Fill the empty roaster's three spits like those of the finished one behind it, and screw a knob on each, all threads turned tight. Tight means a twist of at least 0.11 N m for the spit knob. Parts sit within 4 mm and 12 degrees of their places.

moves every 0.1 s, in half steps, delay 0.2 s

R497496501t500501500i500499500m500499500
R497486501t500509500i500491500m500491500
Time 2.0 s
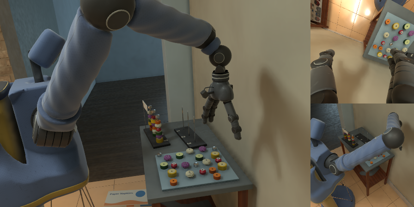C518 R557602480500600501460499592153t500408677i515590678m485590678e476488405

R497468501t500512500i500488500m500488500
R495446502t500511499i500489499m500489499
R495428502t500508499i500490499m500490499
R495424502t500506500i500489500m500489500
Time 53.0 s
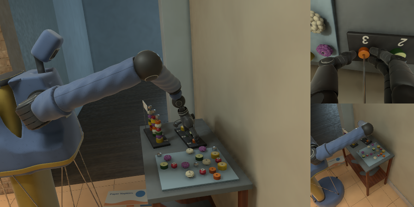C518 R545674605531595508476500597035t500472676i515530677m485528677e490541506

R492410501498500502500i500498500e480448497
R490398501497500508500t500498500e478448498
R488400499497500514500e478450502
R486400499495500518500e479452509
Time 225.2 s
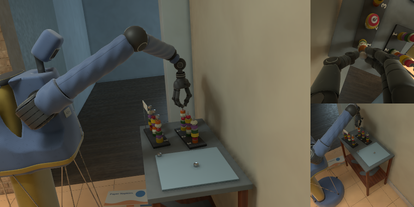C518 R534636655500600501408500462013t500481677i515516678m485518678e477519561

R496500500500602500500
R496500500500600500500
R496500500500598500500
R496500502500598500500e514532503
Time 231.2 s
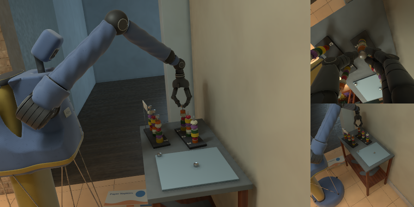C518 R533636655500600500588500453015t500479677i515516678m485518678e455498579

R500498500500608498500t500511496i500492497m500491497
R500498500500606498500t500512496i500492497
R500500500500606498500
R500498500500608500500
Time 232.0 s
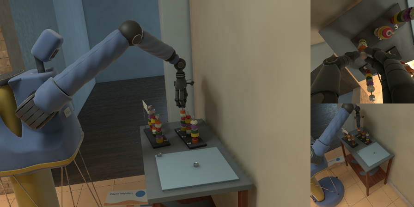C518 R534636655500600500447500415013t500481677i515515678m485518678e471512566

R498500500500604500500
R498500500500602500500
R498500500500600498500
R498500500500602498500e521538493
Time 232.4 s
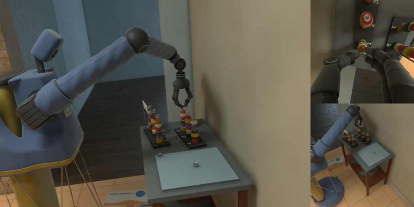C518 R534636655500600500402500481013t500481677i515515678m485518678e478521561

R496500500500600500500
R496500500500598500500
R496500500500596498500
R496500500500596498500e512530499
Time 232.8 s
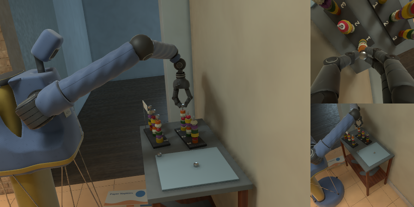C518 R534636654500600500417500556013t500481677i515515678m485518678e483529558

R496500500500596500500
R496500502500596500500
R498502502500598498500
R496500502500596498500e508522507
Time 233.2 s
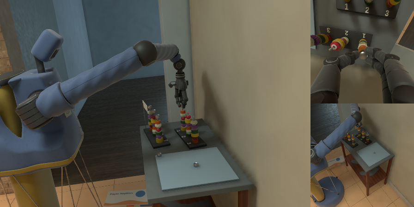C518 R534636654500600500477500597013t500481677i515516678m485518678e486536555

R496500502500594500500e501508508
R498500502500592500500t500510496i500491497m500489496
R498500500500592498500
R498500500500594498500
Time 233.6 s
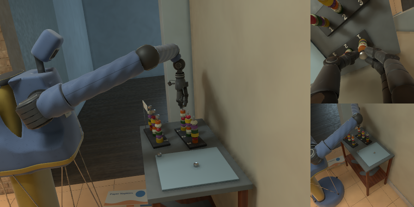C518 R533636654500600500549500587013t500481677i515516678m485518678e488540555

R498500500500594500500
R498500500500578500500
R498500500500542498500
hold
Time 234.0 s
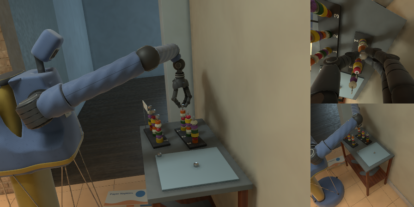C518 R533636655500600500594500533013t500481677i515516678m485518678e488541555

hold
R498500498498502500500t500509496i500493497m500491497e493488510
Rt500504499i500497499m500496499e491482511
Rt500499500i500501500m500501500
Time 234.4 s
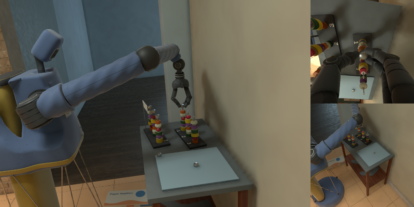C518 R533636655500600501599499515013t500481677i515516678m485518678e488541555

R496500498500488500500t500498500i500502500m500502500
R498502498500454502500t500497500i500503500m500503500
R498500498500418502500t500496500i500504500m500504500e489480509
R498498500500404500500t500495500i500507500m500506500
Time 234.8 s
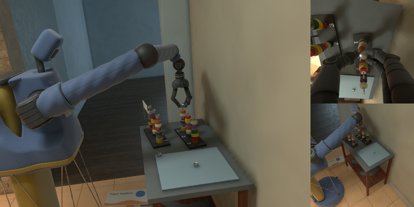C518 R533636655500600500599500517017t500479677i515517678m485520678e487538556

R496496500500402500500i500507500m500503500
R498496500500402500500i500504500m500502500e487472515
R502498500498402500500i500501500
R500496502500402500500
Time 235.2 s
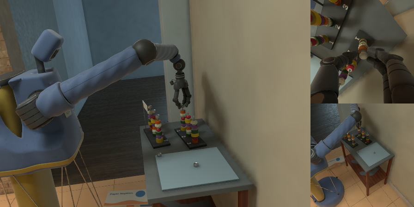C518 R533636654500600500566500575028t500474677i515524678m485525678e485533556

R500498502500400500500i500499500e481470515
R502498500500398500500
R500496502500398500500
R500496502500398500500e478468523
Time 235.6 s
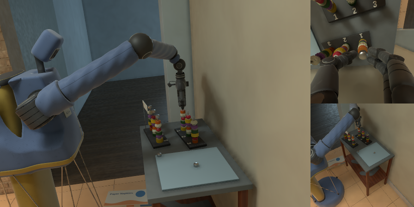C518 R534636654500600500496500600029t500474677i515526678m485525678e481525559

R500498502498396500500
R500496504498394500500
R498496504500392500500e472468526
R498496502500394500500
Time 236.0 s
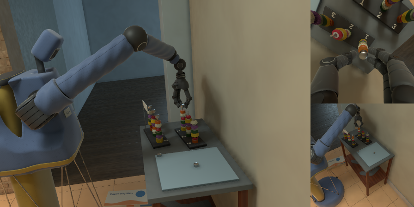C518 R534636654500600500426500567029t500474677i515525678m485525678e475517563

R498496502500394500500
R498496504500394500500e470474532
R498496504500394500500
R498496504500394500500
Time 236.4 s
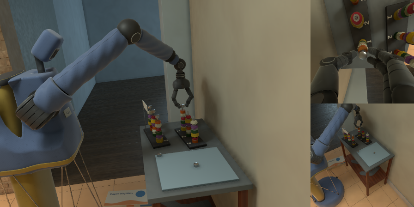C518 R534636655500600500400500490029t500474677i515525678m485525678e468509568

R498496502500394500500
R496498502500396500500
R496496502500402500500e470484534
R496498502500406500500
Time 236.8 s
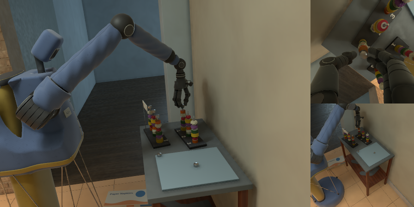C518 R534636655500600500440500420029t500474677i515525678m485525678e460502575

R496496502500406500500e491498513
R496498500500408500500e506506500
R498498498500408500500e508506499
R496498500498408500500e506506500
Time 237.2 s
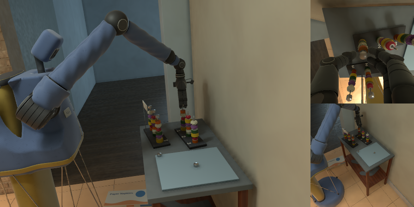C518 R533636656500600500511500401029t500474677i515525678m485525678e454498580

R494496500498408500500t500506500i500495500m500495500e506508500
R496496500500408500500e506508500
R498496498500414500500t500506500i500495500m500495500e506506500
R498498498498448500500t500506500i500495500m500495500
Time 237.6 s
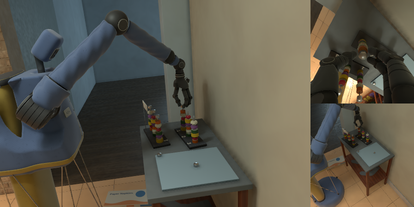C518 R533636655500600500573500432027t500475677i515524678m485524678e454498580

R498498500500484500500t500501500i500495500m500495500
R498498500500498500500t500500499i500495500m500495500
R498500500500508500500i500495500m500500499
R498500502500546500500t500504499i500499500m500498499
